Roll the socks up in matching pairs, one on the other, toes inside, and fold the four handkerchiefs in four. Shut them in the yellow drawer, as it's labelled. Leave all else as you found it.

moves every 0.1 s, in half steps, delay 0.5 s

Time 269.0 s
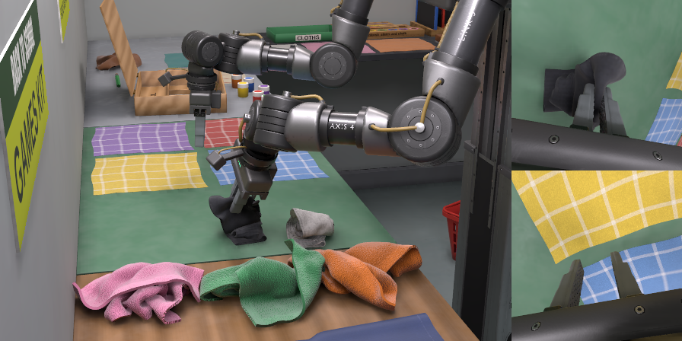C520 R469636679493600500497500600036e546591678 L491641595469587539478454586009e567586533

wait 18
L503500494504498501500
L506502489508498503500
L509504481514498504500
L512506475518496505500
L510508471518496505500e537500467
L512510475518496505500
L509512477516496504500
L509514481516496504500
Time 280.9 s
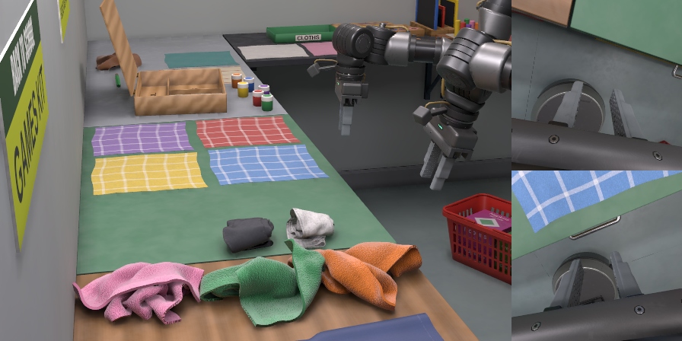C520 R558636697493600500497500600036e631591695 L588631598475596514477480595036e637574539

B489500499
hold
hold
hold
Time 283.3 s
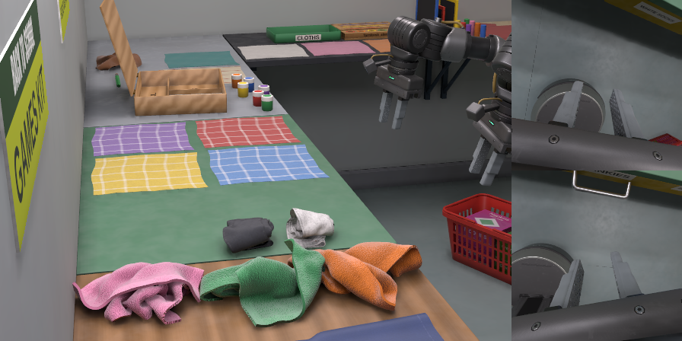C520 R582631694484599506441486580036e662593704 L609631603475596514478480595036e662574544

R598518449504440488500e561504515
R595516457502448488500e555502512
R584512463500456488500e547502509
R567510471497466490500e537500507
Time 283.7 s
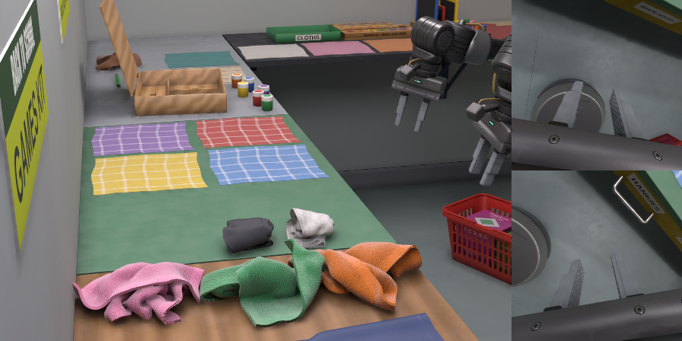C520 R592631684481598505409480536036e670595709 L609631603475596514478480595036e662574544

R547506480497478494500
R525504491499488496500
hold
R502500500
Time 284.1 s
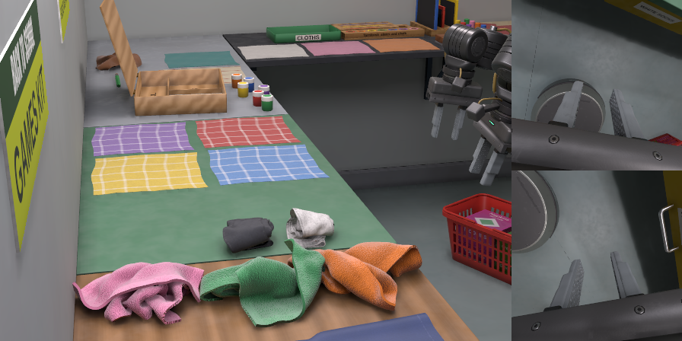C520 R611634674487599501401487495036e682596712 L609631603475596514478480595036e662573544

hold
hold
hold
L502500502
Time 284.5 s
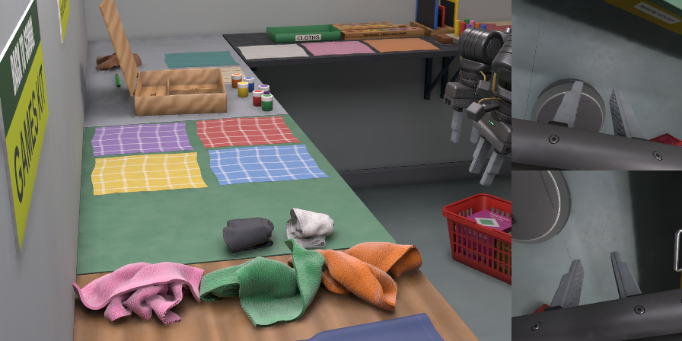C520 R620635671491600498402491481036e688596713 L609631603475596514478480595036e662573544

L503502508502504500500
L504506515504508501500
L505510519504510501500
L509512525506512501500
L509512534508516501500e517516510
L511514538510518501500e522520513
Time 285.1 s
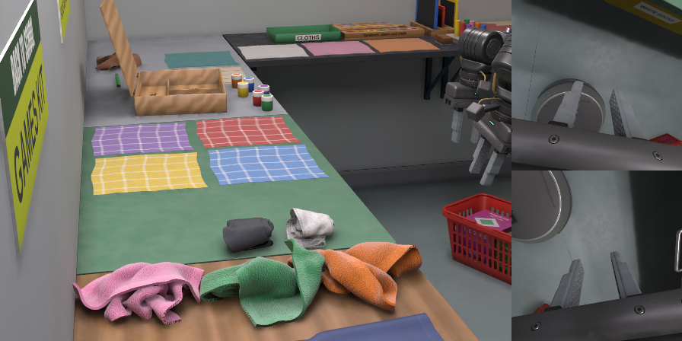C520 R620635671492600498402492481036e689596713 L609631603475596514477480595036e662574544

L510514542512520504500e526522514
L510516544511522506500e529522510
L510516546513524510500e533522513
L507516549514526512500e537524513
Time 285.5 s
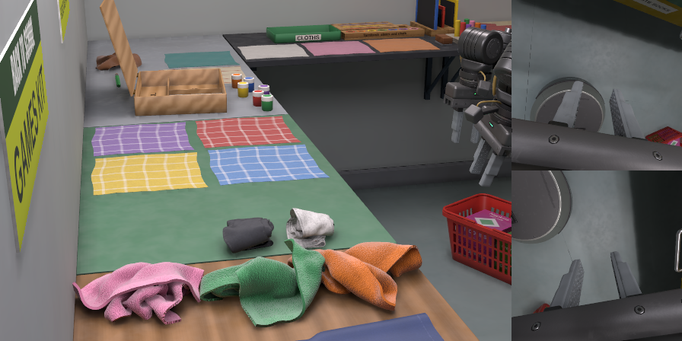C520 R620635671492600498402492481036e689596713 L611633607476595519484477596036e664575545

L505516549514526514500e538524515
L503516549514526518500e542526518
L502516545511526522500e546526519
L499518538509526525500e550526519
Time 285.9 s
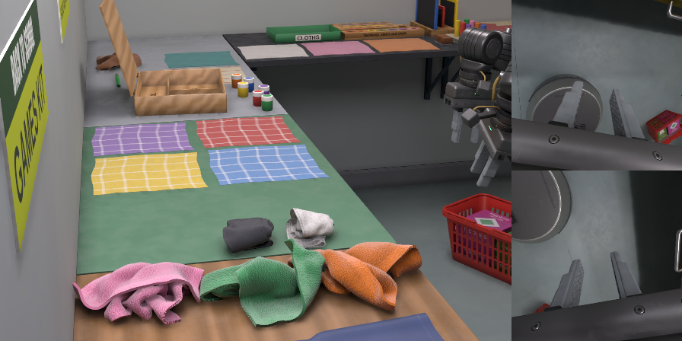C520 R620635671492600498402492481036e689596713 L613636615477593529498470595036e668579548

L497518534508524529500e552524519
L494520527503522533500e556524520
L493520519499520536500e557522522
L492522511497520538500e559520523
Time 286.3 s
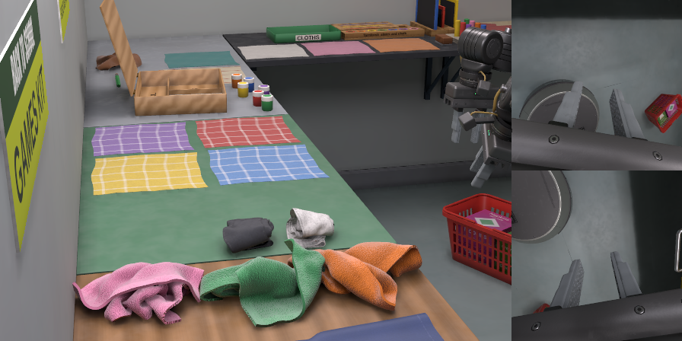C520 R620635671492600498402492481036e689596713 L614639625475587542519462590036e676584551

L494526499490518539500e561518523
L493528489487514538500e561518525
L499532482481512538500e561516525
L502534472474510539500e561512525
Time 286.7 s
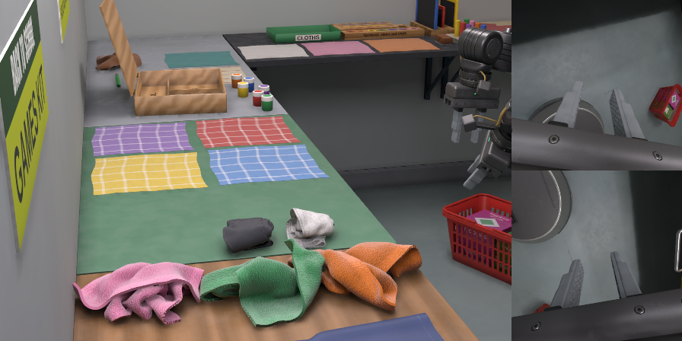C520 R620635671492600498402492481036e689596713 L613643632467579551541463583036e685589556

L507538463469510536500e563508525
L512538455465510533500e561506527
L517540450462508529500e559506524
L524540445456508526500e557504524
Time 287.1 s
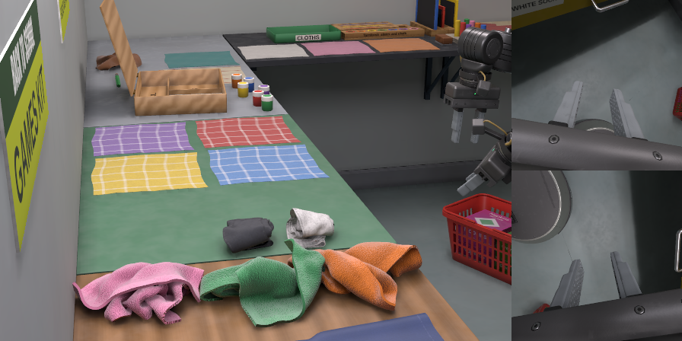C520 R620635671492600498402492481036e689596713 L611649632452571551560484578036e700593562

L531540440455508522500e555500524
L537540439453508518500e553498524
L541538439452506513500e551498523
L543534439452506511500e547498523
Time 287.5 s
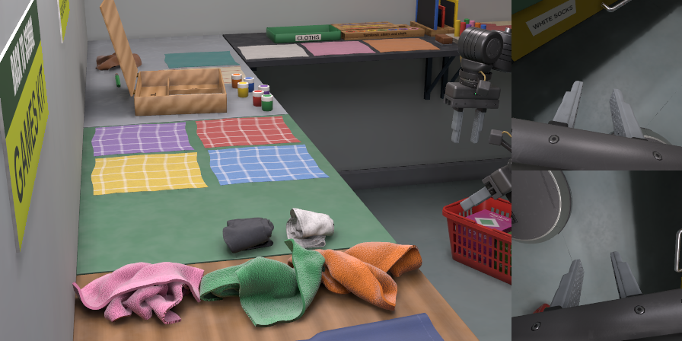C520 R620635671492600498402491481036e689596713 L612656626440568542566512574036e709594565

L547530440454508508500e544494520
L549528442457508504500e540494518
L548524448460508500500e536494517
L545520454462506499500e530496516
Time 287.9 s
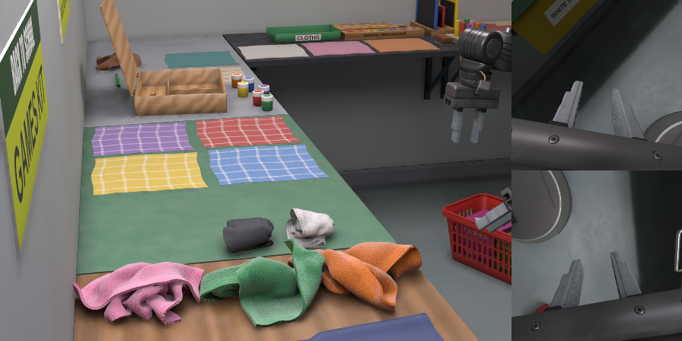C520 R620635671492600498402491481036e689596713 L618664614431568525566544562036e720595570

L542516459466506497500e526494514
L537514465470504496500e523496511
L530510470476504497500e517496510
L525508477482504497500e515496508
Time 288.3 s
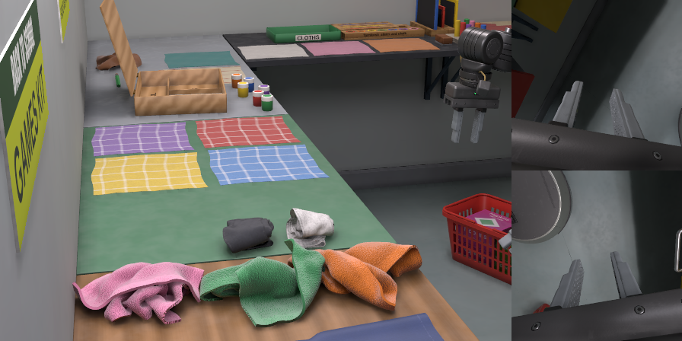C520 R620635671492600498402491481036e689596713 L628670602428569506565564541036e729594573

L516504484488502498500
L509502491
L504502499498500500500
hold
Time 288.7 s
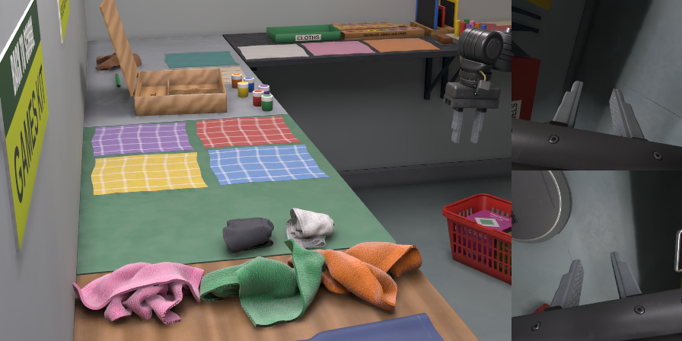C520 R620635671492600498402491481036e689596713 L636674593429570492568570521036e735593576

L500500500
hold
hold
B500500498
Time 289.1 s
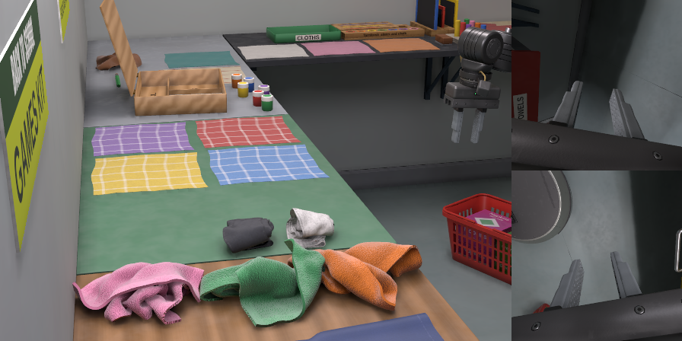C520 R620635671492600498402491481036e689596713 L640675590430571487569571513036e737592577

B501500493
B502500486
B504500480
B505500473
L498500502 B506500467
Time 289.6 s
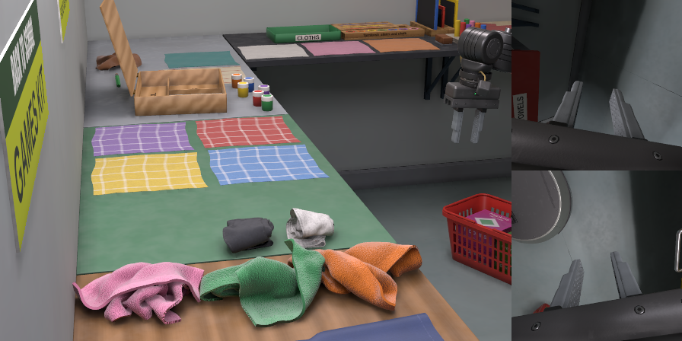C520 R620635671492600498402491481036e689596713 L640675590430570487569571513036e737592577

B507500460
B508500455
B509500449
R500500502 B509499444
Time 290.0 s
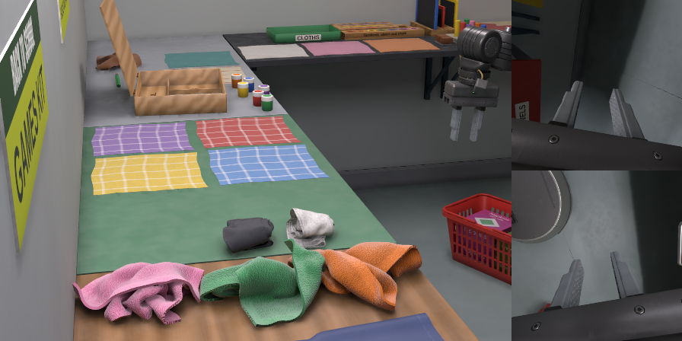C520 R620635676492600499401491487036e691596714 L636675594430570491570571509036e731592575

B510499439
B511499435
B512499432
B513499428
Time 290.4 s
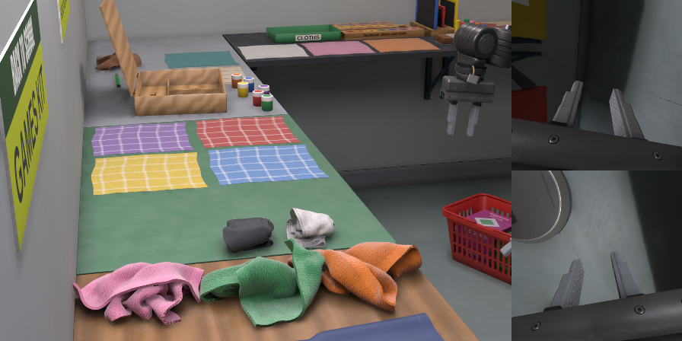C520 R621635687491600500400491499036e695596716 L627675603429570499570571501036e722592574

B513499425
B514499422
L501500502 B514499420
B514499418
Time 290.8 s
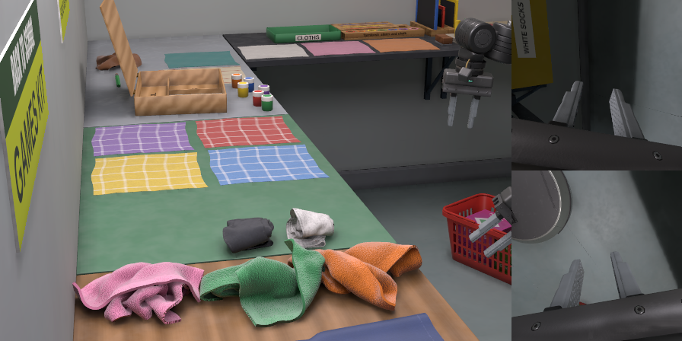C520 R626635706492600502403491521036e706596718 L614675623431570515569571486036e698592574

B514499417
B515499416
B515499416
B514499417
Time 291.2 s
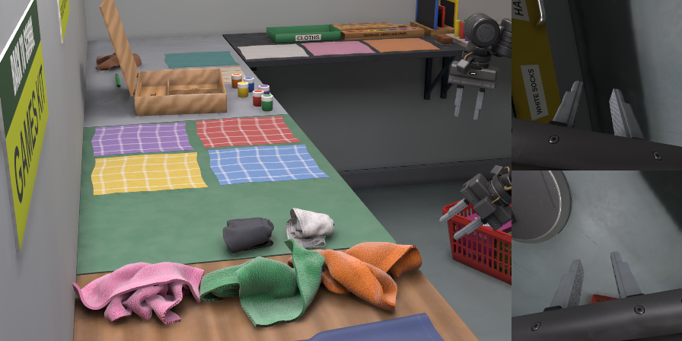C520 R635635723492600503409491540036e714596718 L605675644435570529565571472036e681592578

B514499419
B514499421
B514499422
B513499425
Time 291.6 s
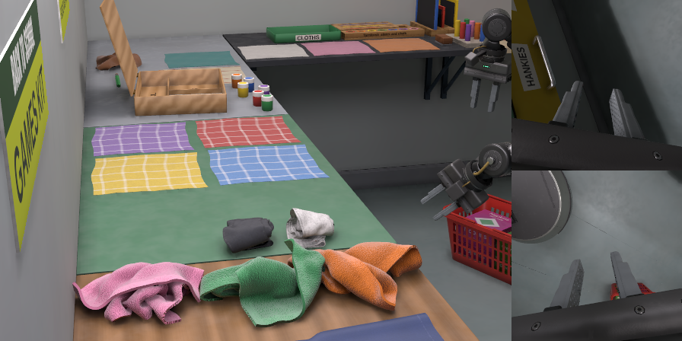C520 R650635740493600505422491562036e725596716 L602675672445570544555571456036e658592589

B512499430
B511499433
B511499437
B510499441
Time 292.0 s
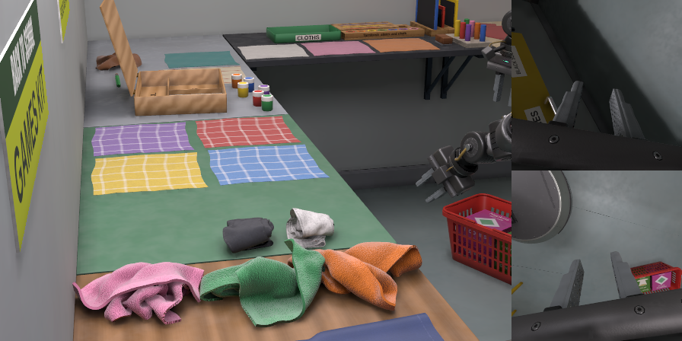C520 R671635754495600507442491581036e738596709 L606675702459570558541571443036e634592609

B509499447
L498500499 B509499452
B508499457
B506499463
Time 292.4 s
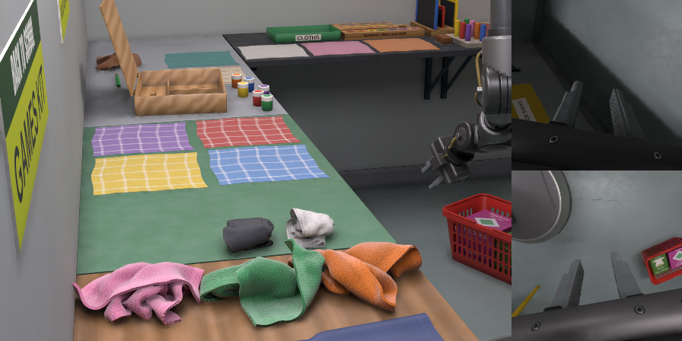C520 R687635760496600508458492591036e744596704 L613675721471571564530571436036e625592622

B505499469
B504499475
R498500500 B503499483
L498500498 B502499489
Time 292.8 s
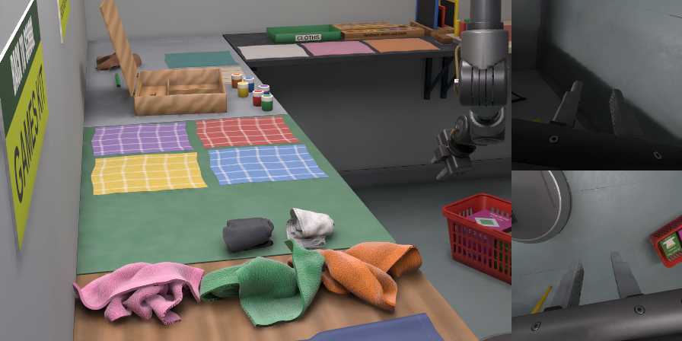C520 R703635763498600508475492596036e749596697 L623675738482571569518571432036e617592640

hold
B506499499
B516499500
B528499502
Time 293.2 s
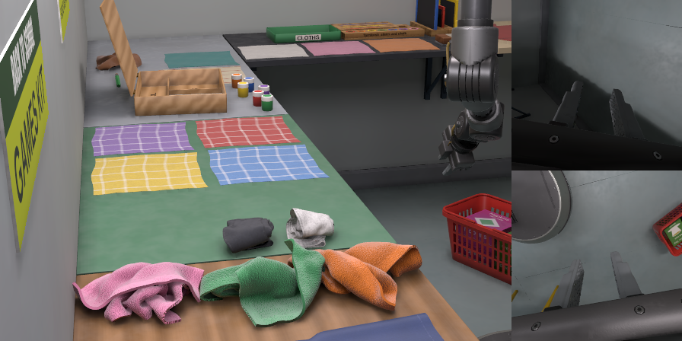C520 R710635763498600508482492598036e751596694 L628675744487571570513571431036e615592646

B539500505
B548500507
B556500505
B561500504
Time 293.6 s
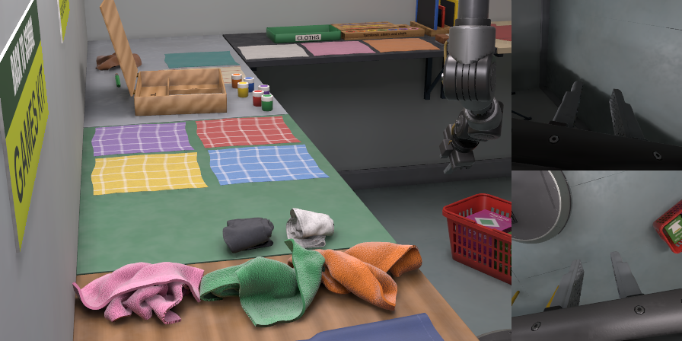C520 R711635764498600509484491598036e751596694 L629675746489570570511571431036e614592649

B563501505
B564501505
B561501503
B555501501
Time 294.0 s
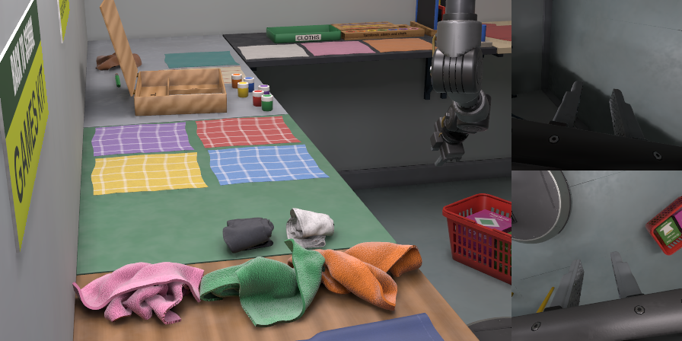C520 R707635786498600509484491598036e747596716 L625675768489570570512571431036e610592672

B548501501
B539501500
B528501500
B516501499
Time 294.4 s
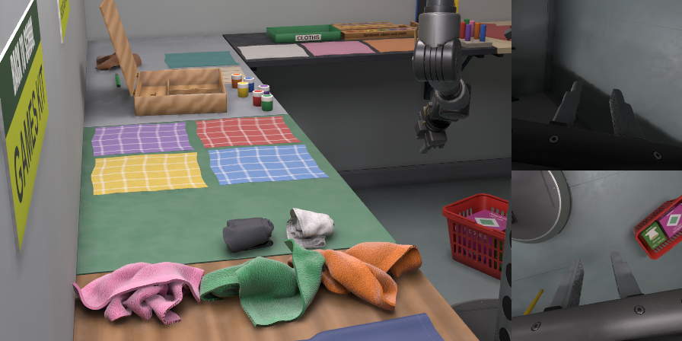C520 R702635814498600508483492598036e742596744 L620675795488571570512571430036e605592698

B505501499
B501501503
B501501510
B503501518
